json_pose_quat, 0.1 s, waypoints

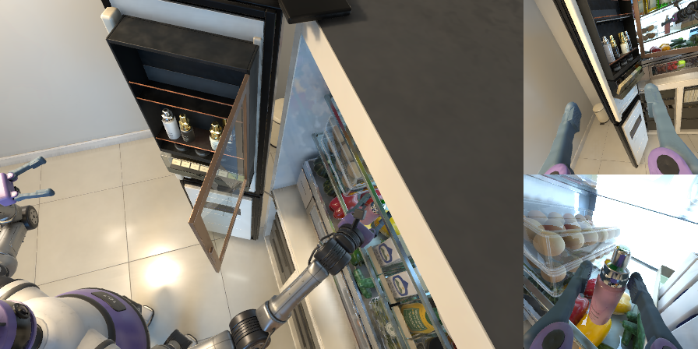R 758 -606 85, 95 -28 -16, -28 -96 0, 58. L 371 286 40, 84 -54 -9, -54 -84 -6, 100. Camera 321 -448 862, 42 19 -89, 49 -87 4
{"right": {"position": [0.758, -0.606, 0.085], "rotation": [0.093, 0.754, -0.108, 0.641], "gripper": 0.058}, "left": {"position": [0.371, 0.286, 0.040], "rotation": [0.171, 0.701, -0.228, 0.653], "gripper": 0.100}}

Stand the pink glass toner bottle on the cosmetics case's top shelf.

{"right": {"position": [0.758, -0.607, 0.085], "rotation": [0.093, 0.753, -0.109, 0.643]}, "left": {"position": [0.372, 0.285, 0.039]}}
